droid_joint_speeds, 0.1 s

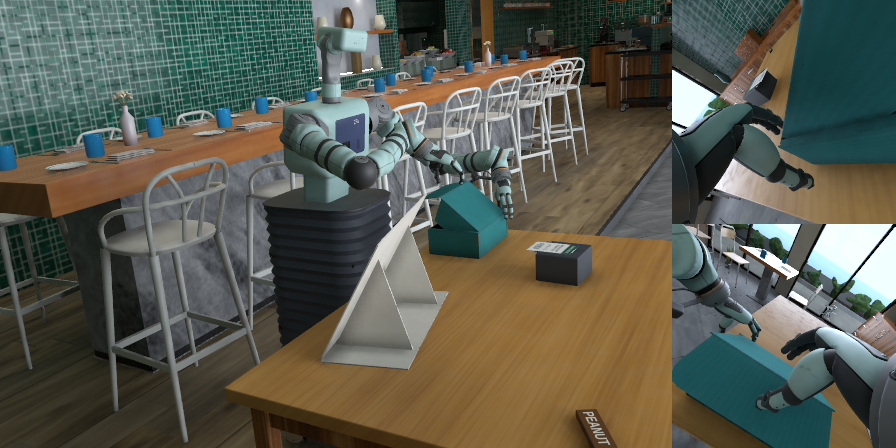R joints 69 37 -58 125 71 -111 132, 445 7 207, 6 31 -95, 100 -2 5, 65, tips 12 1 105, 18 78 105, 4 78 105. L joints 42 31 -24 83 83 -73 -9, 572 128 71, 8 -12 -99, -56 82 -14, 70, tips 13 2 104, 18 -81 105, 4 -81 105. Torso joints 251. Base. Camera 1262 -1847 642, -54 80 -26, 84 54 -10

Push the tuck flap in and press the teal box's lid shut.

[-0.17, -0.05, -0.17, 0.07, -0.55, 0.05, -0.01, 0.20, 0.000, 0.000, 0.000, 0.000, 0.000, 0.000, 0.000, 0.000, 0.000, -0.06, -0.01, -0.02, 0.09, -0.07, 0.02, 0.06, 0.14, 0.000, 0.000, 0.000, 0.000, 0.000, 0.000, 0.000, 0.000, 0.000, 0.000, 0.000, 0.000, 0.00]
